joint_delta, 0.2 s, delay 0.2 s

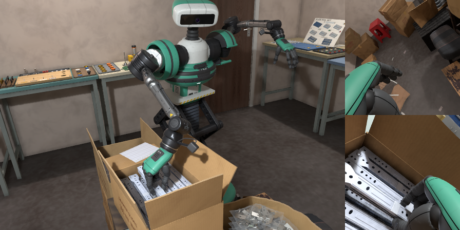R joints -63 133 29 58 89 -67 108, 546 -587 892, 1 1 -100, -11 -99 -1, 9, tips 15 31 124, 15 65 126, 7 45 63, -10 43 56, -22 42 51. L joints 73 130 -53 135 113 -56 0, 320 398 1088, -1 0 -100, -99 17 1, 96, tips 15 12 123, 21 -106 124, 4 -106 125, -13 -107 122, -28 -104 102. Torso joints 257. Base. Camera 1198 -974 1483, -75 53 -40, 60 80 -5

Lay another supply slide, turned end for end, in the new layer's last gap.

R476509503483503509496491t504540480i509456475m500500501r500500500l500500500 L499499500500499500501500 B500500500
